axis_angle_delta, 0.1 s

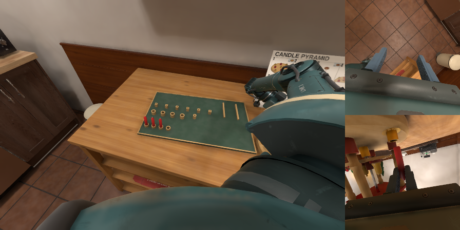R 148 -729 111, -93 -23 -28, 24 -97 1, 13. L 485 273 343, 11 40 -91, 96 -27 0, 70. Base. Head -34 46. Camera 96 -45 550, 57 -39 -72, -56 -83 0

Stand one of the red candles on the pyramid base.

right position: 0.2 0.2 -0.6; rotation: 0.80 -0.60 0.02 0.6; gripper: 1.0
left position: 0.0 0.0 0.0
base: 0.0 0.0 0.0
